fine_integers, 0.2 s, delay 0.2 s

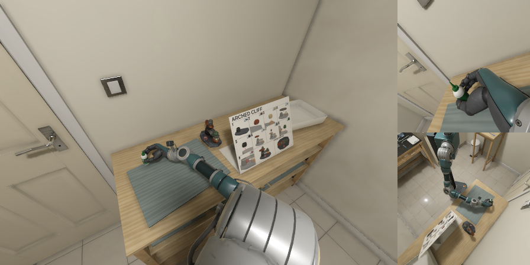R 592 -342 68, 56 74 -37, 80 -59 2, 25, tips 15 25 124, 24 65 125, 6 66 125, -10 42 56, -22 42 51. Base. Head -57 41. Camera 97 -75 671, 41 -63 -66, -84 -54 0
59184,-34231,6831,-20088,-10335,-13809,2506,1494,2549,12365,2369,6545,12504,577,6565,12482,-997,4222,5625,-2171,4154,5119,0,0,0,-9999,7201

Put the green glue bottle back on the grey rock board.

58940,-33285,6422,-19984,-10411,-13696,1030,1625,4131,11948,2277,5798,12305,599,5916,12240,-1005,4248,5595,-2133,4155,5111,12,-17,-2,-9978,7199
